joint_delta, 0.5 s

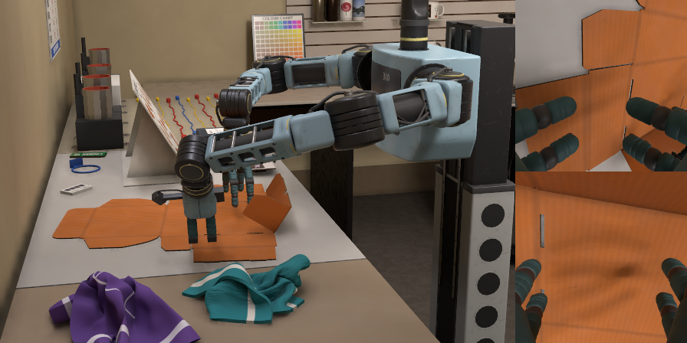R joints 84 37 -91 105 84 -86 -23, 444 -104 47, 0 1 -100, -4 100 1, 109, tips 19 -63 131, 19 63 131, -19 63 131, -19 -63 131. L joints 91 38 -108 68 -46 67 -80, 553 144 53, -11 -57 -82, -7 -82 57, 37, tips 19 27 111, 19 -27 111, -19 -27 111, -19 27 111. Torso joints 648. Base. Camera 693 1637 575, -16 -95 -26, -98 17 -2

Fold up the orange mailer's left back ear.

R499494499493500500499499t500500500i500500500m500500500r500500500 L496497501490502503494501t500500500i500499500m500500499 B514529458
